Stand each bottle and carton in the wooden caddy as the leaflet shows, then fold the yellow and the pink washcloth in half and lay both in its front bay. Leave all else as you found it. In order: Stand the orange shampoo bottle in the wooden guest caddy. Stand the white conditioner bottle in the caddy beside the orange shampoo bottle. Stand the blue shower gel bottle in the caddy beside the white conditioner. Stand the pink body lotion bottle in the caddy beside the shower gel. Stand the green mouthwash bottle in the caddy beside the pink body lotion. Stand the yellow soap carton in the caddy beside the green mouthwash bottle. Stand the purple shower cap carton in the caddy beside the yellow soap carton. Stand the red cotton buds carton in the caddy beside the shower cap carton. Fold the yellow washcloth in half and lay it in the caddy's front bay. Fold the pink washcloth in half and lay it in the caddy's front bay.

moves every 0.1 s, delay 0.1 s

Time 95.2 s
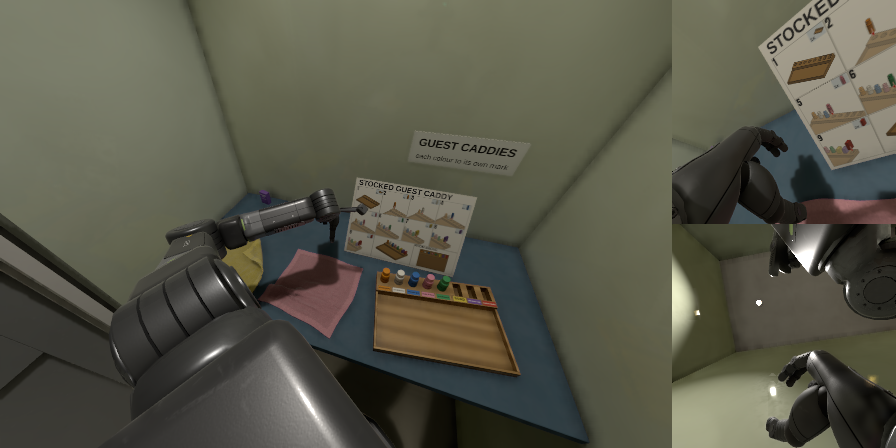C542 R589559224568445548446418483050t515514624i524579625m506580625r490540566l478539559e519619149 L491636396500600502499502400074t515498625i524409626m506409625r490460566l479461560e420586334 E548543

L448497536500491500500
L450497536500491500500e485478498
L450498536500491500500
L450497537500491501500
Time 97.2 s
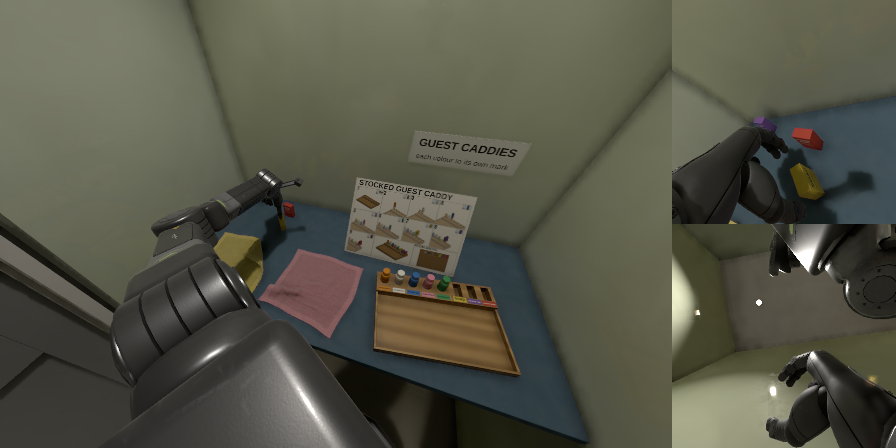C542 R589559223569445548446418483050t515514624i524579625m506580625r490540566l478539559e519619149 L440646432500600500530500405067t516495625i524413626m506413625r490460566l479461560e420583336 E548543

L502523499m500505500
L502519499t499497500i500505500m500505500
L501511500t499497500i500505500m500505500
L501504500i500505500m500505500
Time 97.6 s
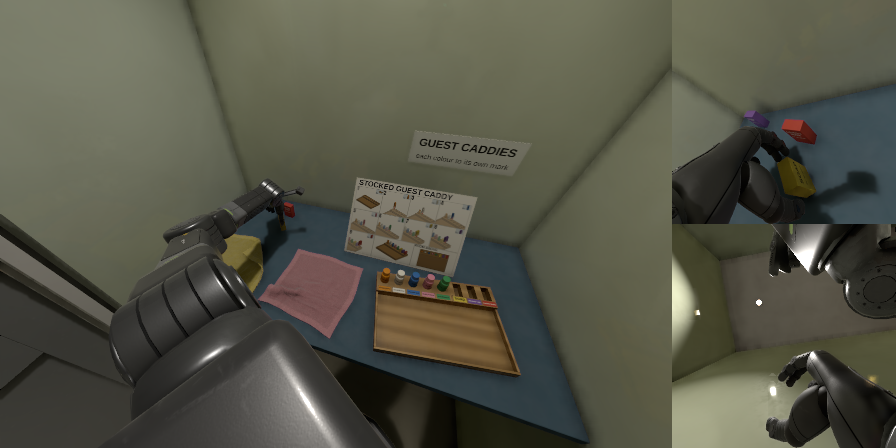C542 R589559223569445548446418483050t515514624i524579625m506580625r490540566l478539559e519619149 L440655432500600500530500405057t515492625i524420626m506420625r490460566l479461560e424589335 E548543

Lt500497500i500505500m500505500
Lt500497500i500505500m500505500
Lt500496500i500505500m500505500
Lt500496500i500506500m500505500
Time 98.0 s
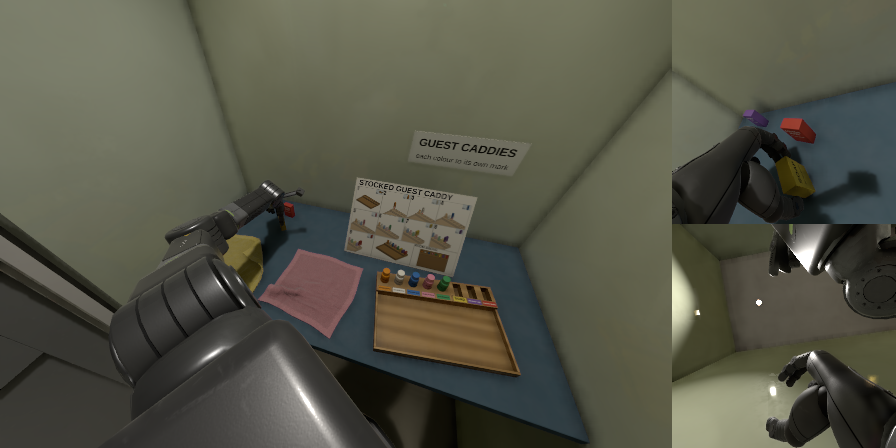C542 R589559223569445548446418483050t515514624i524579625m506580625r490540566l478539559e519619149 L440655432500600500530500405049t515489625i524425626m506426625r490460566l479461560e424589335 E548543

Lt500496500i500506500m500505500
Lt500495500i500506500m500505500
Lt500497500i500501500m500501500
Lt501492499i499502499m500502499r500500499l500500499
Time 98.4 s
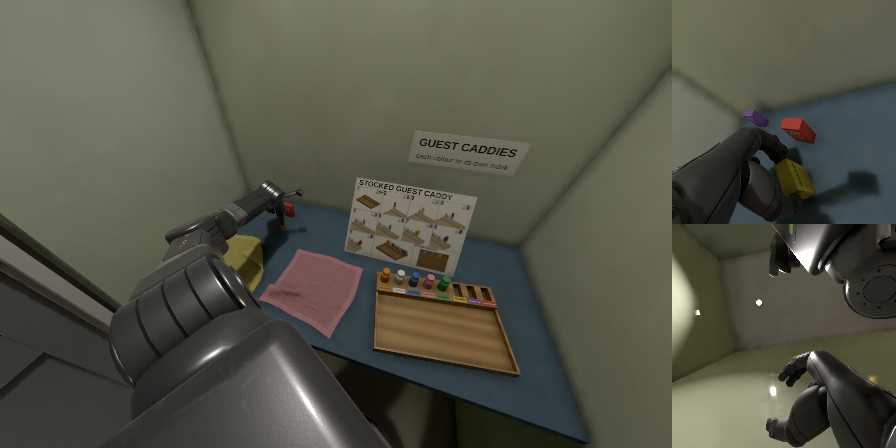C542 R589559223569445548446418483050t515514624i524579625m506580625r490540566l478539559e519619149 L440655432500600500530500405042t515487625i524430626m506430626r490460566l479461560e424589335 E548543

Lt501489499i499503499m500503499r500500497l501500497
Li499504499
Lt501490499i499507499m500506499r500500497l501499497
L501491500m500506498r500500497l501500497
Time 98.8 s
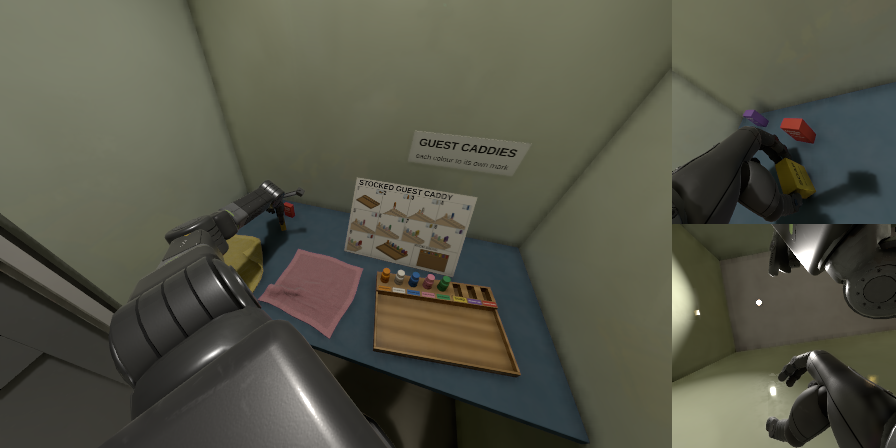C542 R589559223569445548446418483050t515514624i524579625m506580625r490540566l478539559e519619149 L440655432500600500530500405041t515485625i524429626m506429626r490460563l479461557e424589335 E548543

L501476500t500490499r500500497l500500498
L505460497r500500497l500500498e483475501
L512450492500501500500
L524454483500502500500r500499497l500499498
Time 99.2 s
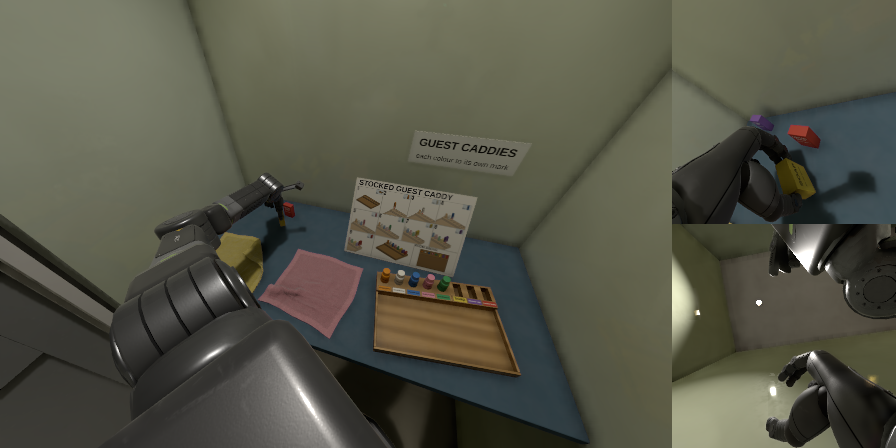C542 R589559223569445548446418483050t515514624i524579625m506580625r490540566l478539559e520619148 L442643431500600501530501405040t515486625i523430626m507430625r490460559l479461554e419581335 E548543

L537467475500504500500
L547482468499504500500
L551490465499505500500r499499499l500499499
L552494464499505500500
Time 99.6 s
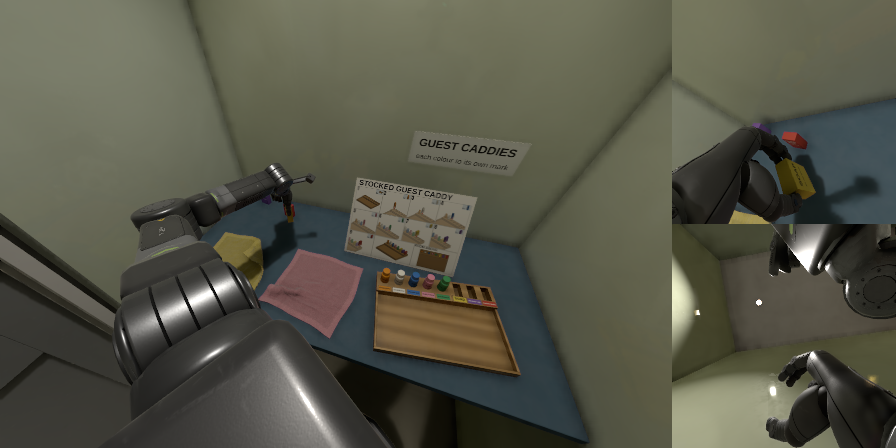C542 R589559223569445548446418483050t515514624i524579625m506580625r490540566l478539559e520619149 L455635422500600501526501403040t515486625i523430626m507430625r490459557l479460552e415576335 E548543

L552496464500505500500
L551497465500505500500r500498499l500499499
L552497465500505500500e512513504
L552496465499505500500
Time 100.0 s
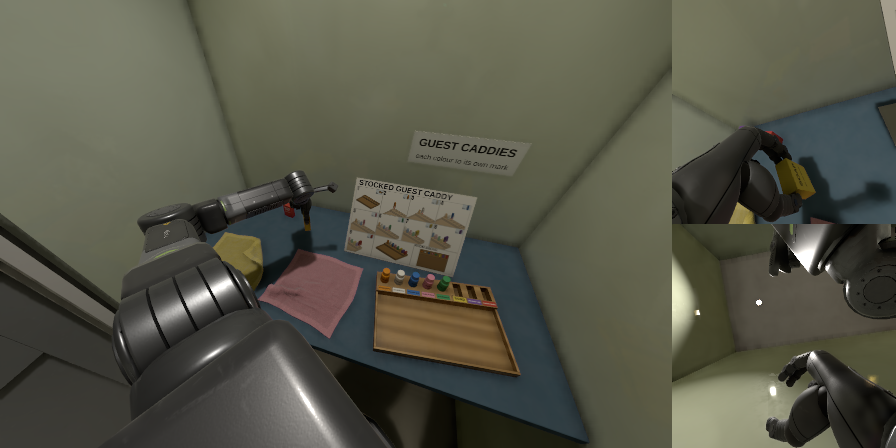C542 R589559224569445548446418483050t515514624i524579625m506580625r490540566l478539559e519619149 L473633408500600501519501402040t515486625i523430626m507430625r490458556l478458551e416579334 E548543

L554496465499505500500
L554496467499505500500
L554497469500505500500
L555496470500505500500
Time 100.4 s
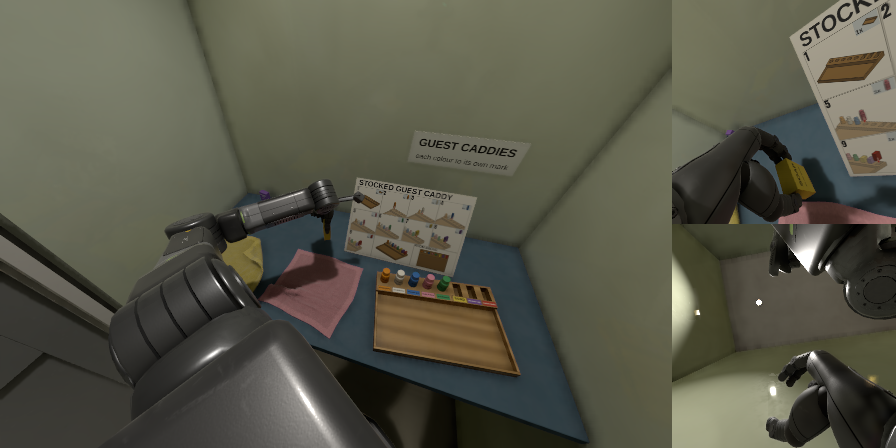C542 R589559224569445548446418483050t515514624i524579625m506580625r490540566l478539559e519619149 L493632395499600500513500401040t515486625i523430626m507430625r490457556l478458551e424587336 E548543

L556497470500505500500
L557496472499505500500
L558497473499505500500
L558496475500505499500
